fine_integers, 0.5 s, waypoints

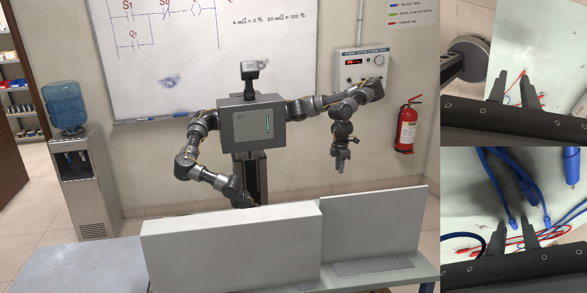R 484 -36 16, -21 49 -85, -92 -40 0, 26. L 400 360 211, 0 0 -100, 100 0 0, 24. Base. Camera 1724 -261 960, -92 4 -39, 8 99 -9
48407,-3577,1633,-23027,15165,6674,2641,39987,36048,21144,-22196,-22216,43,2446,0,0,0

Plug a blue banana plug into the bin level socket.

48424,-3575,1563,-23029,15171,6677,41,39947,35992,21152,-22196,-22214,41,2446,7,-1,3
